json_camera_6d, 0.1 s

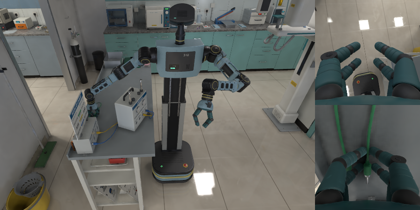R -538 89 1663, 0 80 61, 100 -5 6, 2, tips 19 -8 132, 19 10 132, -19 15 131, -19 -16 132. L 241 105 1073, -21 98 5, -98 -21 1, 25, tips 19 21 131, 19 -21 131, -19 -21 131, -19 20 132. Base. Camera 1928, -1 -80 -60
{"right": {"position": [-0.538, 0.089, 1.663], "rotation": [-0.078, -0.603, 0.794, 0.997, -0.050, 0.059], "gripper": 0.002, "thumb": [0.019, -0.008, 0.132], "index": [0.019, 0.010, 0.132], "middle": [-0.019, 0.015, 0.131], "ring": [-0.019, -0.016, 0.132]}, "left": {"position": [0.241, 0.105, 1.073], "rotation": [-0.020, 0.051, -0.998, -0.977, -0.212, 0.009], "gripper": 0.025, "thumb": [0.019, 0.021, 0.131], "index": [0.019, -0.021, 0.131], "middle": [-0.019, -0.021, 0.131], "ring": [-0.019, 0.020, 0.132]}, "base": [0.000, 0.000, 0.000]}

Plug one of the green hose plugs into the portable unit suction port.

{"right": {"position": [-0.537, 0.091, 1.665], "rotation": [-0.076, -0.605, 0.792, 0.997, -0.054, 0.055], "gripper": 0.000, "thumb": [0.019, -0.001, 0.131], "index": [0.019, 0.003, 0.131], "middle": [-0.019, 0.014, 0.131], "ring": [-0.019, -0.015, 0.132]}, "left": {"position": [0.240, 0.105, 1.073], "rotation": [-0.020, 0.050, -0.999, -0.977, -0.213, 0.009], "gripper": 0.025, "thumb": [0.019, 0.021, 0.131], "index": [0.019, -0.021, 0.131], "middle": [-0.019, -0.021, 0.131], "ring": [-0.019, 0.020, 0.132]}, "base": [0.000, 0.000, 0.000]}
